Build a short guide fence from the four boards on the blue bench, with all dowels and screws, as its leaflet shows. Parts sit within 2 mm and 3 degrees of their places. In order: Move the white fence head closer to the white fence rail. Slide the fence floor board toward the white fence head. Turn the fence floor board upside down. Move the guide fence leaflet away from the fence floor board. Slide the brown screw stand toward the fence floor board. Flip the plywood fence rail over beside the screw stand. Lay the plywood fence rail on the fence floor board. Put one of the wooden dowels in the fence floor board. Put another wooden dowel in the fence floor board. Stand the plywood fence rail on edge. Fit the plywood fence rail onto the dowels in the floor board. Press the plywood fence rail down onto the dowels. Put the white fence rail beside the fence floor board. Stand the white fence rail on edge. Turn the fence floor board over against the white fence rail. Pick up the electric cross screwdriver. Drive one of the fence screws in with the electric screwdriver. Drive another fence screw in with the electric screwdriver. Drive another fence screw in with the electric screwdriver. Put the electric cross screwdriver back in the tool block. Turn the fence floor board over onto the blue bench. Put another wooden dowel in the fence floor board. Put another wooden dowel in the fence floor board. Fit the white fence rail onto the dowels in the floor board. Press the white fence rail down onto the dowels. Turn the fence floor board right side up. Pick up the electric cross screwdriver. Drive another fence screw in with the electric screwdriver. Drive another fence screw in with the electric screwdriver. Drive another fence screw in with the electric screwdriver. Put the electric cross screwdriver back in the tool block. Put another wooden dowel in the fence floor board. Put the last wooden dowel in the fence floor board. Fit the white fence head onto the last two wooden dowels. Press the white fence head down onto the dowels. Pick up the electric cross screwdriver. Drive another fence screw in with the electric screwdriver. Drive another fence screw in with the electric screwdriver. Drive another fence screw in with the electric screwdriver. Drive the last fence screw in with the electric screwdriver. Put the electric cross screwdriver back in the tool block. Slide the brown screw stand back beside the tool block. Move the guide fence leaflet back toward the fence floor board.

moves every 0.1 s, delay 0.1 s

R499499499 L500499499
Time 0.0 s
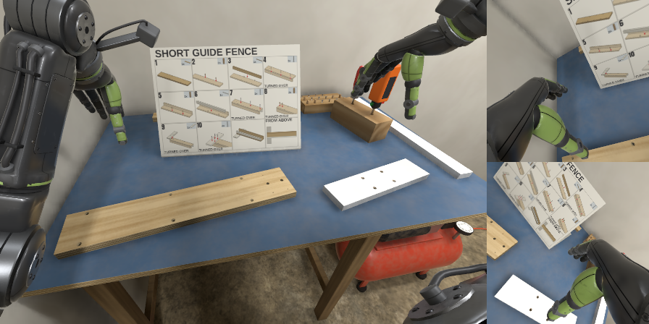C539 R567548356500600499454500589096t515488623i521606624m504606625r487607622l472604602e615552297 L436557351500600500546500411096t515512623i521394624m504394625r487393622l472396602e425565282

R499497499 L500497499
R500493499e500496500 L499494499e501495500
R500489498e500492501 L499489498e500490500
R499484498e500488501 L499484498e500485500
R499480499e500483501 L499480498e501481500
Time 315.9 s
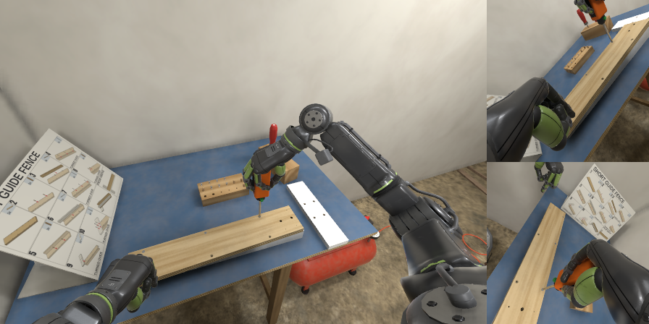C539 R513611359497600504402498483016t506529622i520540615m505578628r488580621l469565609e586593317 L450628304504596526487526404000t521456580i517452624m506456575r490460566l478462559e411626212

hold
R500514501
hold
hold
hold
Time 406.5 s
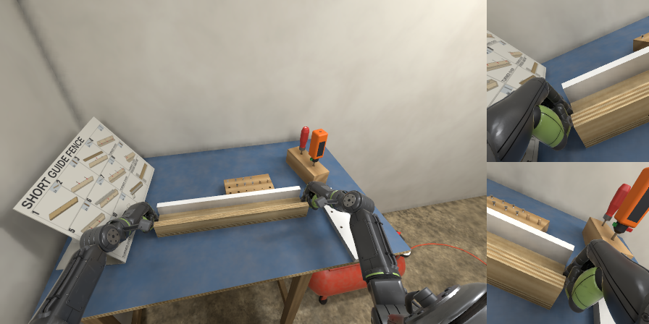C539 R554660388464591520484472595000t521544580i517548625m506543574r490540566l478539560e572627282 L425658367527591532517528406000t521456580i517451625m506456575r490460566l478462559e420613254

R488495497 L513495501i501503499
R488491497 L513491500i501504499
R489486497 L513486500i501505498
R489483496 L513482500i501504499
R489482496 L513481500
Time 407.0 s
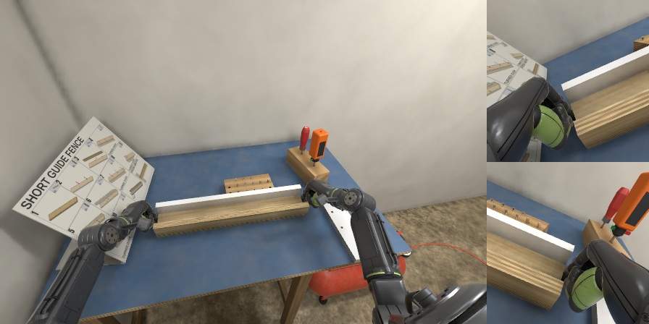C539 R554657388464591520484473595000t521544580i517550625m506543574r490540566l478539560e573627281 L425656366527591531517528405000t521456580i517452625m506456575r490460566l478462559e419614252

R489483496i501496499 L514481500i501504498
R490484495 L514483499i501502499
R489485494 L514484498
R489486492i501495498 L514486496i500502499
R490487489 L515487493
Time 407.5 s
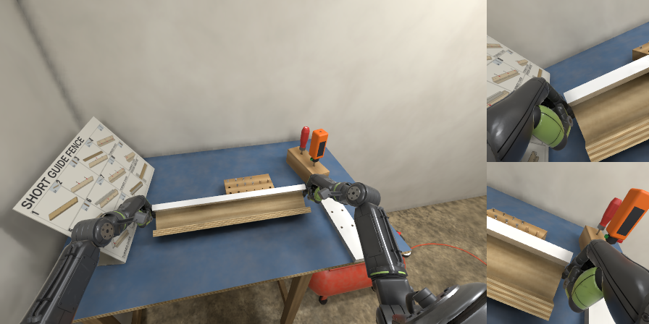C539 R554651387464591520484472595000t521544580i517550625m506543574r490540566l478539560e574627281 L425649365527591531517528405000t521456580i517453624m506456575r490460566l478462559e418614251

R490489486 L516489489
R490491483i501495498e497504491 L516491487
R490493482 L516494486i501504498
R490495481i501493498 L516496485i501506498
R489496480 L516497484e495504489
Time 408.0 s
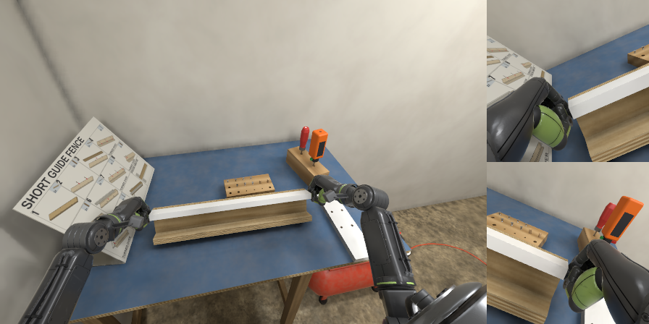C539 R555646381464591521485472595000t521544580i517549625m506543574r490540566l478539560e575628276 L426645359526591532517529406000t521456580i517452624m506456575r490460566l478462559e416617246

R489496480i501494498 L516497483i501507497e494503488
R489493479 L516496483i502509496e498505489
R489491479 L517493484i502508496e501507488
R489491480503498503500 L517492484504502497500
R489492480508497504500 L518493483508502498500i501508497
